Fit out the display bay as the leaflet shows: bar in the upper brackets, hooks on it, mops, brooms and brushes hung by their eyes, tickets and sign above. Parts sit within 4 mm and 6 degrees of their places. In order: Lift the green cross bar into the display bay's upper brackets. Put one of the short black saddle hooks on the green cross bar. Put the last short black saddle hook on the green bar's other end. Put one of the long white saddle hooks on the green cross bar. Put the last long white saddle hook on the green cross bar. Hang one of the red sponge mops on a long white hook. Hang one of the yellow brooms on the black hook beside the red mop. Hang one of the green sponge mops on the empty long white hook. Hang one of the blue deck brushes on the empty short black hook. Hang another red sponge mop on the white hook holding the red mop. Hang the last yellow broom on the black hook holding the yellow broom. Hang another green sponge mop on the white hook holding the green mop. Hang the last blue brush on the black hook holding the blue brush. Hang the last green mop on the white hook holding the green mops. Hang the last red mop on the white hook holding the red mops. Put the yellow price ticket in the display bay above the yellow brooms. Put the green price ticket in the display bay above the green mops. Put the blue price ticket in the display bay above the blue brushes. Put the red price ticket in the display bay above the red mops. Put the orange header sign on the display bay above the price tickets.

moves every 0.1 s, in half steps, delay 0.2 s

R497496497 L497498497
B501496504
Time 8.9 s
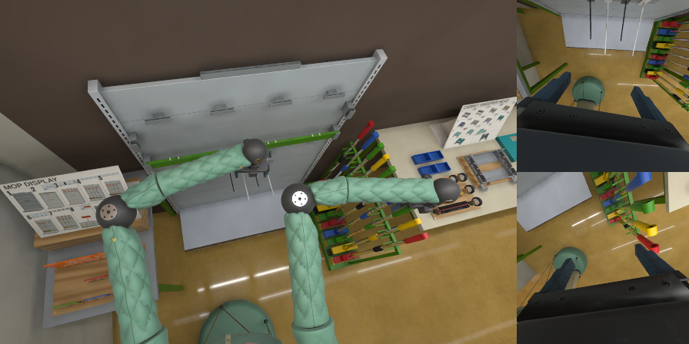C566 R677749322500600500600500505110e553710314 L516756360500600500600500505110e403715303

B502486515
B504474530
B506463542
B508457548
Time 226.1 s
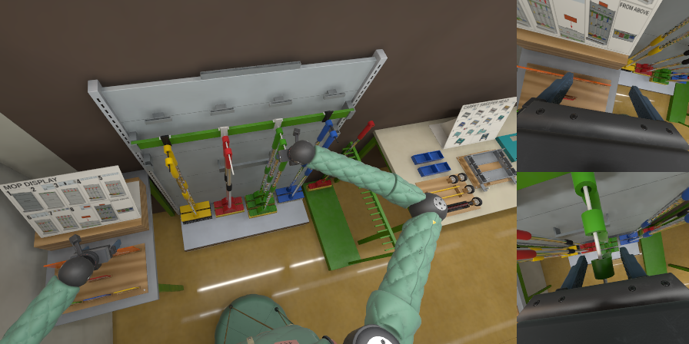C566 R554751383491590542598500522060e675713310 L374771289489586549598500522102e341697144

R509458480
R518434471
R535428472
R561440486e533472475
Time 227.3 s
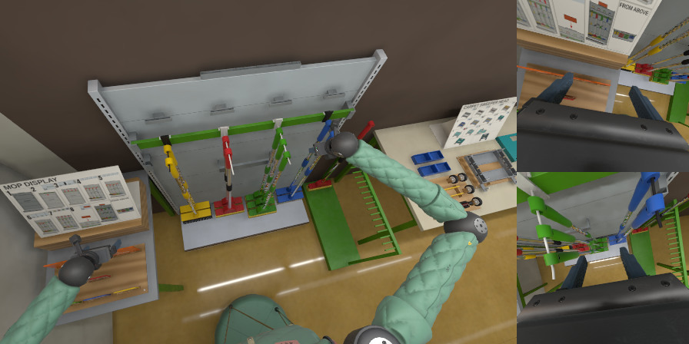C566 R589734383490590542597500522060e697704289 L374770289489586549598500522102e341697144

R614494525e531488455
R616496526e527488459
R615494527
R615496527
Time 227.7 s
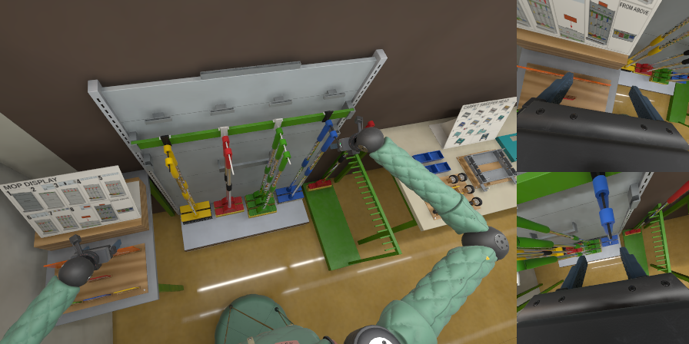C566 R612734388490590542597500522060e706701276 L374771289489586549598500522102e341697145

R610502529
R608508538
R602516546
R599526553
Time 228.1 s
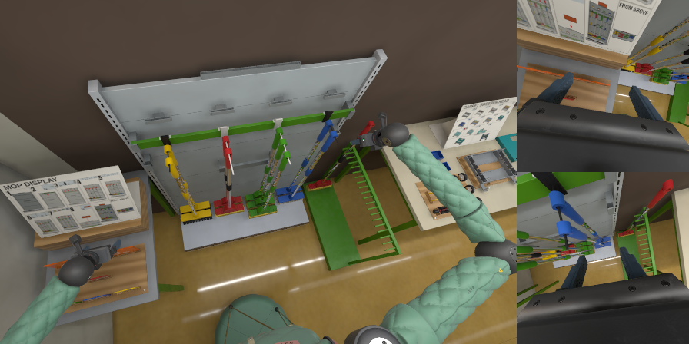C566 R639734395490590542597500522060e712698265 L374770289489586549598500522102e341697145

R592534559
R583542564
R573548568
R569554571e470516552
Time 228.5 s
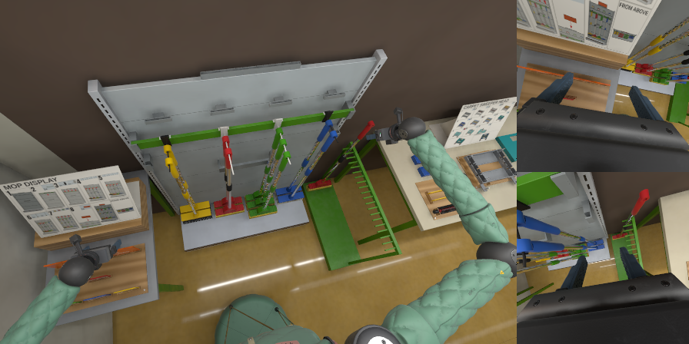C566 R660740407490590542597501522060e711700267 L374770290489586549598500522102e341697145

R564556573
R564554573
R557556574
R549560577
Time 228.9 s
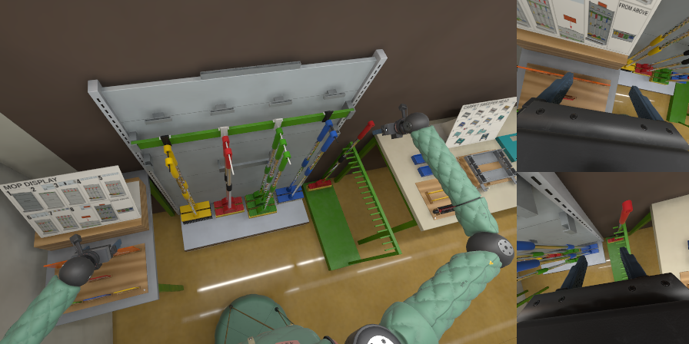C566 R675752422490590542597501522060e706704276 L374770290489586549598500522102e341697145

R537566578
R522568578
R509562572499500497500
R502550558
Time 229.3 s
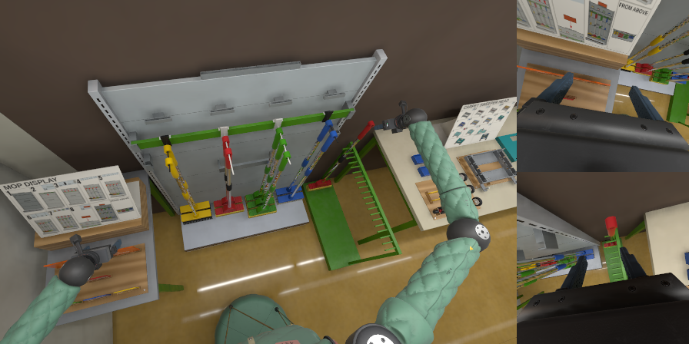C566 R685765436490590542597501522060e698709287 L374770290488586549598500522102e341697145

R499530537501502498500
R499514517
R498502504
hold
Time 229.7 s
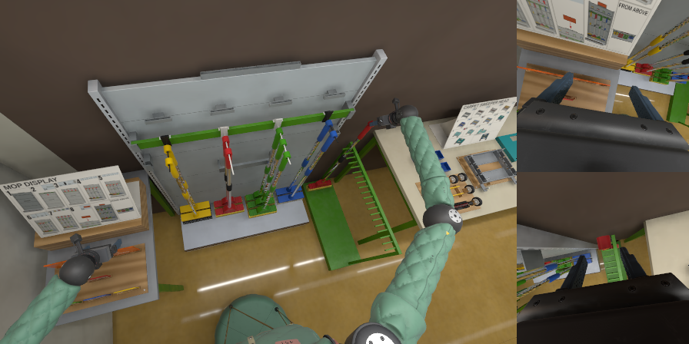C566 R687777450490591541598501522060e685715300 L374771290489586549598500522102e342697144

hold
hold
hold
hold
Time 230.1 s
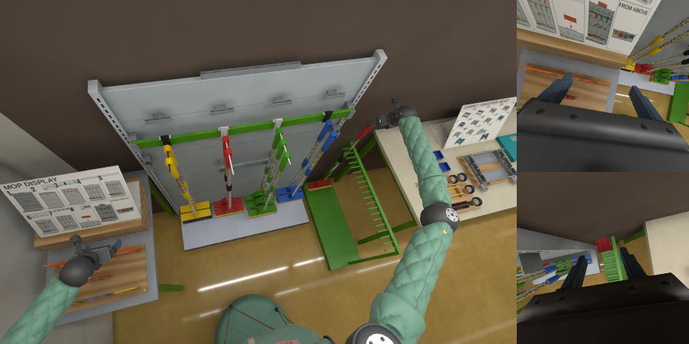C566 R687777450491591541598500522060e684716301 L374770289489586549598500522102e342697144

hold
hold
hold
R498494495
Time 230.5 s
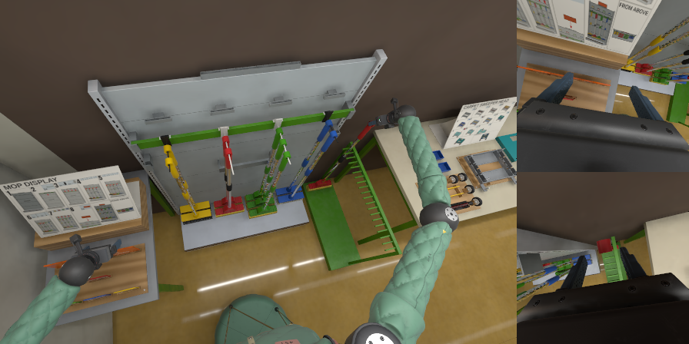C566 R687777450491591541598500522060e684716301 L374770290489586549598500522102e342697144

R496492494
hold
hold
hold
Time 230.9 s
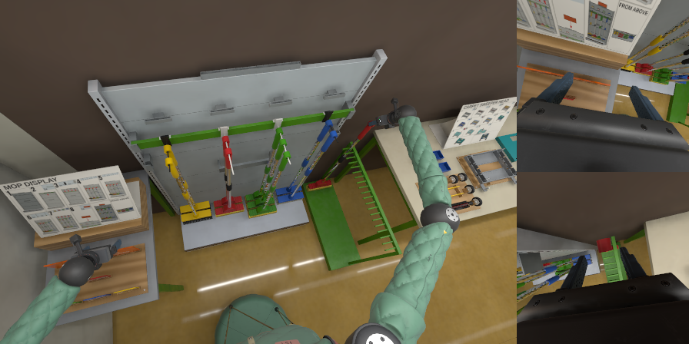C566 R687777450491591541598500522060e685716300 L374770290489586549598500522102e342697144

hold
hold
hold
R500506504
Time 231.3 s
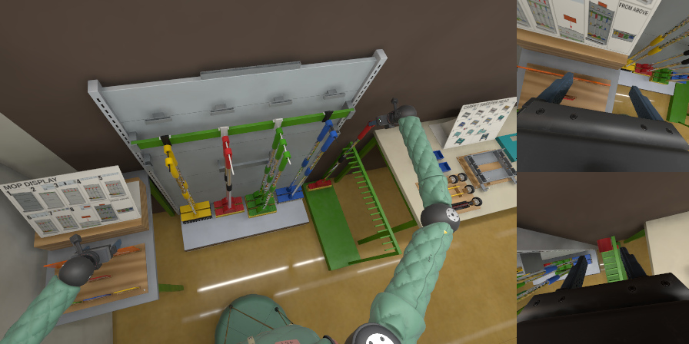C566 R687777450491591541598500522060e685716300 L374770290489586549598500522102e342697144

R501522513
R497544525e438520551
R497560531
R494556528
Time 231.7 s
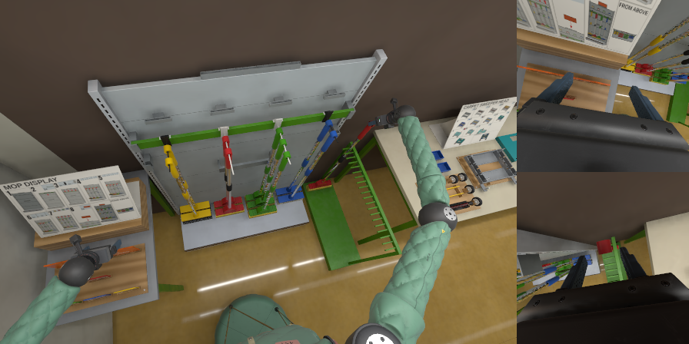C566 R687780452491591541598500522060e680718305 L374770289489586549598500522102e342697144

R494544517
R498522505
R498506499
hold
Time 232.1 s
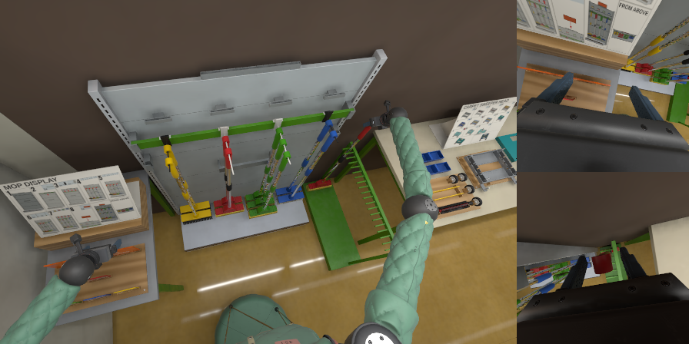C566 R686791458491591541598500522060e671721311 L374771290489586549598500522102e342697144

R497496497
R497496497500500500460
R496498498500500500460
R497496497500500500460
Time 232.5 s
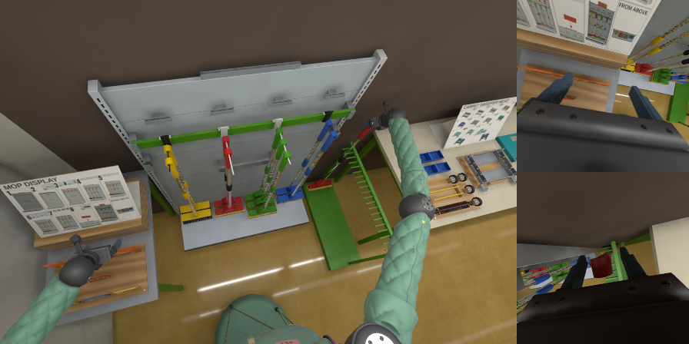C566 R686792458491591541598500522060e670722312 L374770289489586549598500522102e342697144

R497496497500500500460
R500494496500500500470
hold
hold
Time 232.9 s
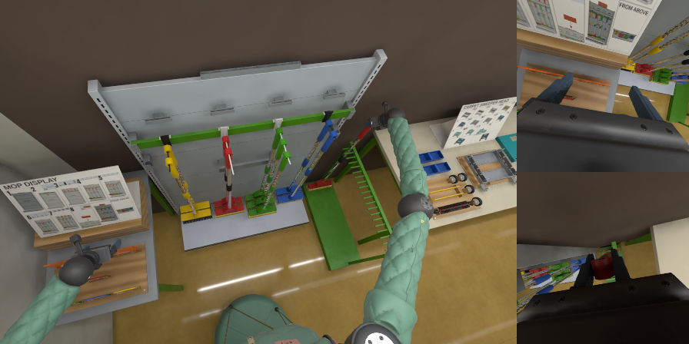C566 R686793459491591541598500522030e669722312 L374770290489586549598500522102e342697144

hold
hold
R498484495500500500506
R498470495
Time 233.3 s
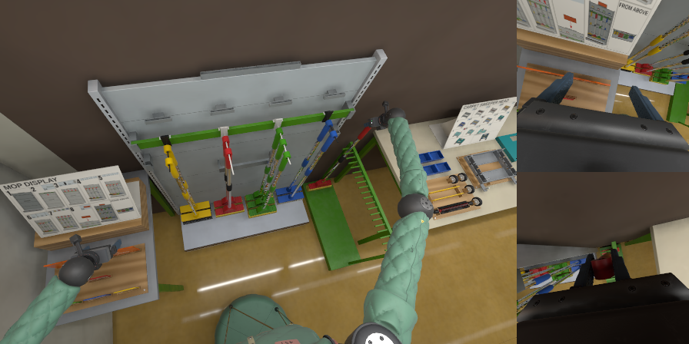C566 R686793458490591541598500522030e669722312 L374770290489586549598500522102e342697144

R494452493
R484440491503498499500
R468442483503494499500
R449452482502492501500e511484496
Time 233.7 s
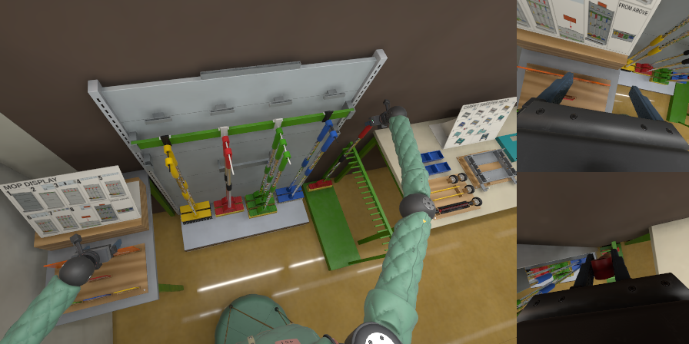C566 R685787458491591541598500522030e673719310 L374770290489586549598500522102e342697144

R437464478499490502500
R434472477499490502500
R446480469
R470484460
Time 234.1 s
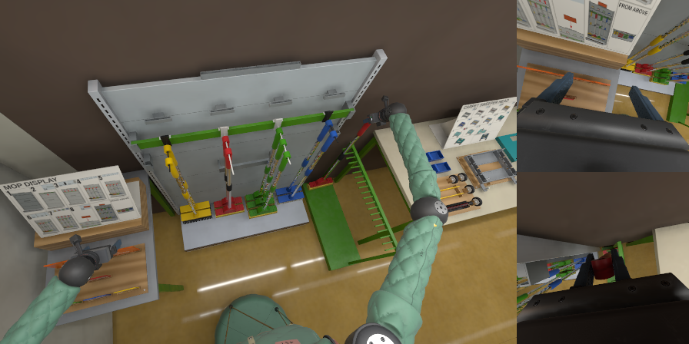C566 R677780456489591541596500527030e678717306 L374770289488586549598500522102e342697144

R491486441
R507490422500502500500
R514492401500504500500e566484435
R516492387500504500500e570478426
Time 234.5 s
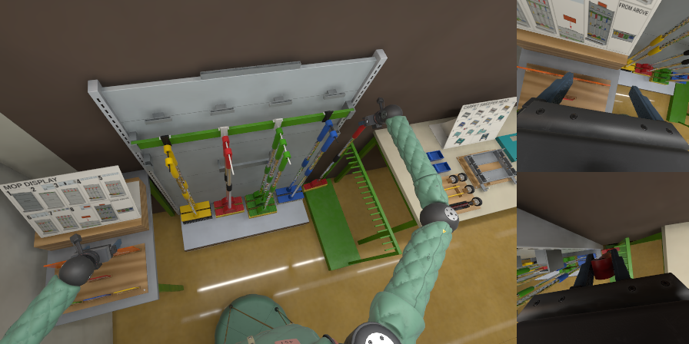C566 R669777446488591541596500529030e690715295 L374770290489586549598500522102e342697144

R516494382499504502500e567476420
R516494382497504501500e559472423
R512492391497504501500
R509492401500504500500
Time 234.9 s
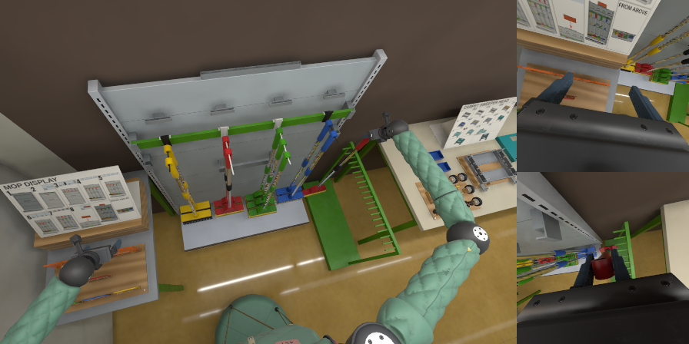C566 R672777423489590542597500525030e706708275 L375770289488586549598500522102e342697144

R498484416500504500500
R486470433
R467452446
R452436455
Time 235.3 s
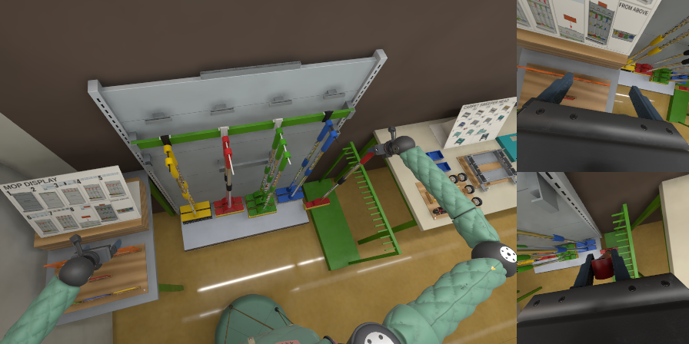C566 R673776406491591541597500523030e713704263 L374770289489586549598500522102e341697144

R443424452
R442422448
R443428441
R446442439
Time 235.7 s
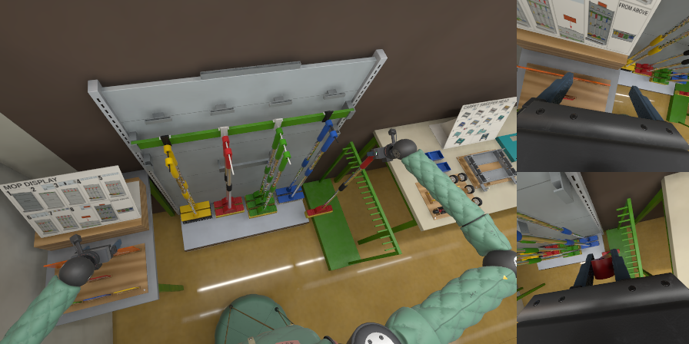C566 R664765396491591541597499523030e716700257 L374770290489586549598500522102e341697145

R447456441
R445468447500500500500
R439470446
R431470443
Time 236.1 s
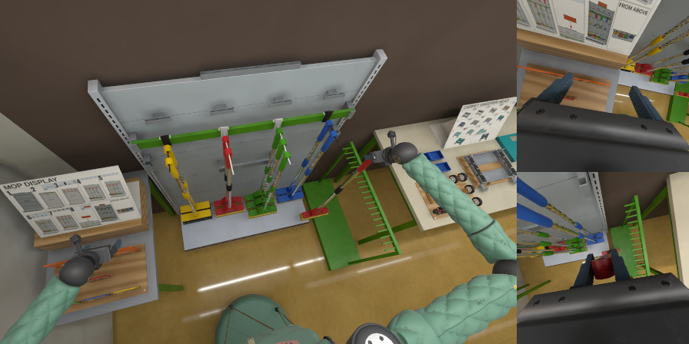C566 R653754385490591541597500522030e718696251 L374770289489586549598500522102e341697145

R418474443
R408480452
R395488460
R388492467
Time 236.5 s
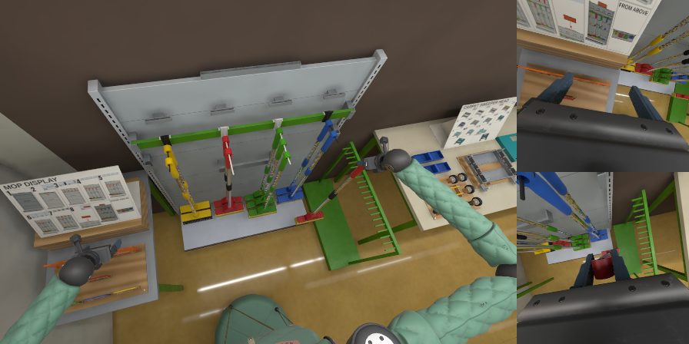C566 R636749373491591541597499522030e718696251 L374770290489586549598500522102e341697145

R386496471e468524571
R387496469e462524575
R391494469e457526577
R388494467e449532584
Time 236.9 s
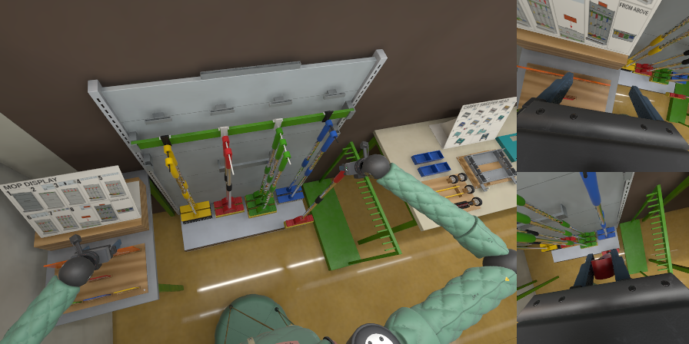C566 R613748367491591541598500522030e713700264 L374770290489586549598500522102e341697145

R387494469499500502500e443530588
R385494468e438528590
R387494469
R387494469
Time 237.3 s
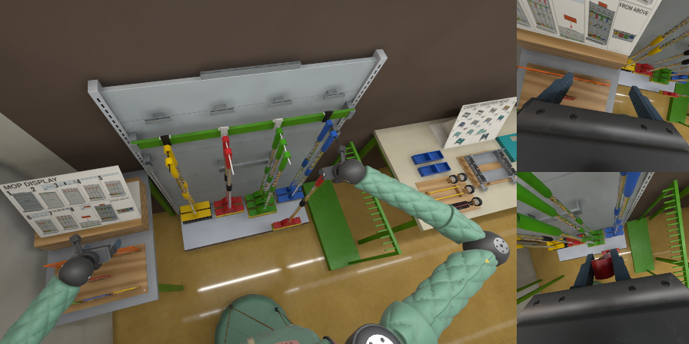C566 R589748362491591541598500522030e703706280 L374770289489586549598500522102e341697145

R387496469
R389496470
R387496469e406526587
R389496468e404522582
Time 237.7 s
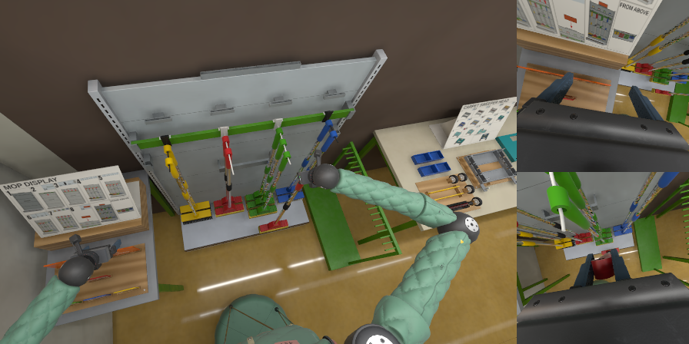C566 R568748357491591541598500522030e692711293 L374771290489586549598500522102e341697145

R389494468e394520580
R390494471e388522575
R390496471e386520569
R391496469e382520563
